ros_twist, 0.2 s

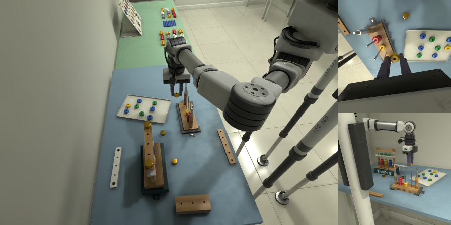R 620 -114 969, 0 -1 -100, 99 -11 0, 25. Base. Camera 706 490 1521, -5 -66 -75, -99 12 -4

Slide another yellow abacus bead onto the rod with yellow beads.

twist: {linear: {x: -0.169, y: 0.031, z: 0.055}, angular: {x: -0.02, y: 0.02, z: 0.35}}
gripper: {position: 0.019}
cmd_vel: {linear: {x: 0.000, y: 0.000}, angular: {z: 0.00}}
